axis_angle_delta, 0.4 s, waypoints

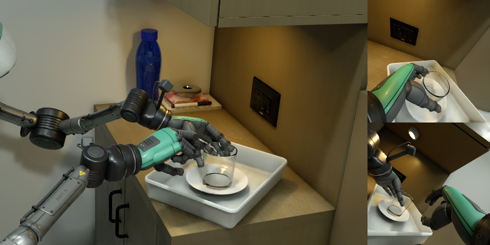R 600 -231 915, 76 16 -64, 62 13 77, 36, tips 15 21 124, 24 72 125, 7 72 125, -10 40 66, -22 39 60. L 715 -125 861, 37 -73 -58, -89 -45 0, 92, tips 15 6 125, 21 -101 126, 3 -101 126, -13 -100 122, -28 -98 106. Camera 203 -1184 1443, 34 85 -39, 93 -35 6

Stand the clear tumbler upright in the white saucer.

right position: 0.0 0.0 0.1; rotation: -0.65 0.64 -0.41 0.1; thumb: 0.0 0.0 0.0; index: 0.0 0.0 0.0; middle: 0.0 0.0 -0.1; ring: 0.0 0.1 0.0; little: 0.0 0.1 -0.1
left position: -2.2 4.2 4.3; rotation: 0.02 0.03 -1.00 0.5; gripper: 9.6; thumb: 0.0 0.5 -0.1; index: 0.0 -0.3 -0.1; middle: 0.0 -0.4 0.0; ring: 0.0 -0.6 0.0; little: 0.0 -0.5 -0.3
